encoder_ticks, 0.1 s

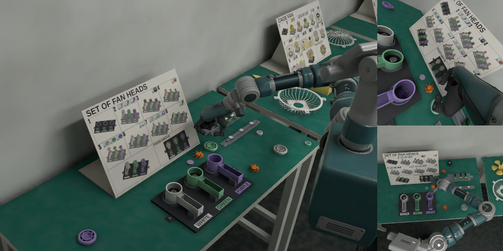R joints 108 85 -121 116 70 -42 24, 485 -323 99, 1 0 -100, 97 26 1, 14, tips 17 26 106, 18 67 107, 6 43 74, -10 40 66, -22 39 59. Torso joints 661. Base. Camera 150 927 1035, 26 -78 -57, -93 -36 7
3275,3018,672,3368,2850,1567,2318,14,17,26,106,18,67,107,6,43,74,-10,40,66,-22,39,59,661,0,0,2048

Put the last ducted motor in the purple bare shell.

3266,3021,692,3272,2922,1574,2238,14,18,26,106,18,67,107,7,43,74,-10,40,66,-22,39,59,661,0,0,2048
